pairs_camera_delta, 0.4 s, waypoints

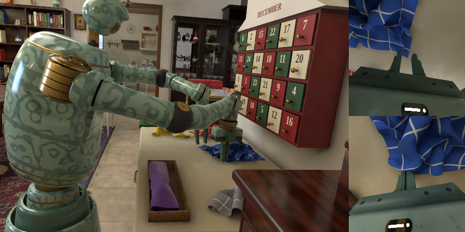R 193 164 972, -7 98 20, 96 1 28, 2. L 119 109 1103, 3 97 24, -96 9 -26, 26. Base. Camera 1118, 6 -98 -21

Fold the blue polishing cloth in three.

R: position x=+0 y=+2 z=+1 grip=+1 | L: position x=-1 y=-8 z=-3 rotation rx=-0.7 ry=+13.1 rz=+4.8 | base forward=+0 left=+0 turn_left=+0.0
